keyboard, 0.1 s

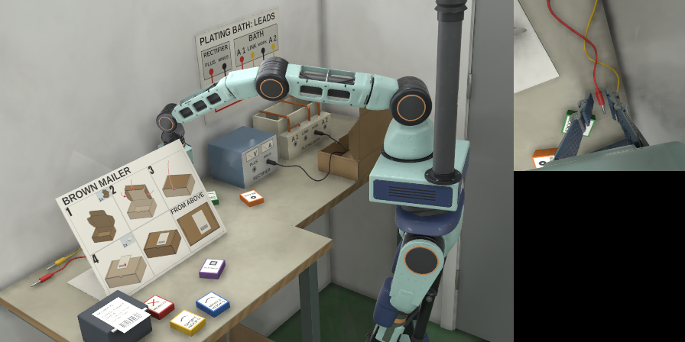R -310 967 1875, -1 99 15, -72 -12 69, 31. Base. Camera 993, -3 43 90, 100 8 0

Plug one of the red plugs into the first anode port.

> d1 f1
